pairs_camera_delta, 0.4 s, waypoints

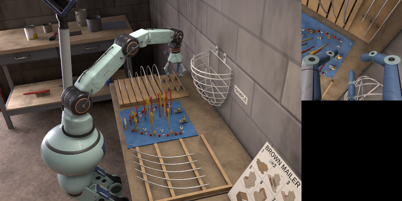R 158 -165 1881, 6 85 52, 98 -16 14, 60, tips 0 -47 146, 28 16 135, -31 18 138. Base. Camera 1871, -7 -85 -53

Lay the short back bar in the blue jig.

position x=+0 y=+0 z=+1 rotation rx=-0.1 ry=+0.0 rz=+0.0 grip=-33 thumb thumb_x=+0 thumb_y=+20 thumb_z=-14 index index_x=-10 index_y=-6 index_z=-2 middle middle_x=+17 middle_y=-9 middle_z=-5 | base forward=+1 left=+40 turn_left=+0.1
